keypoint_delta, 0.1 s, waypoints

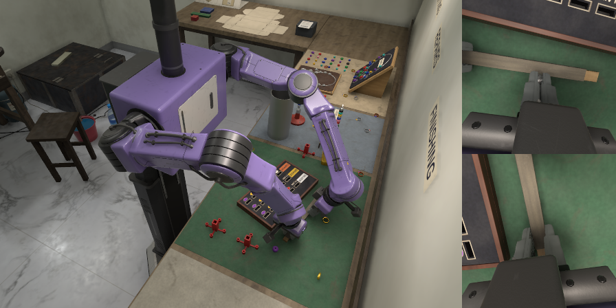R 191 914 544, 17 96 20, 76 1 -65, 19. L 281 900 619, -26 94 22, 65 0 76, 5. Base. Camera 930, -1 70 71, 100 1 0

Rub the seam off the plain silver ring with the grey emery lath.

R501499501515501487486501511 L543499548496500496503500504 B500500500
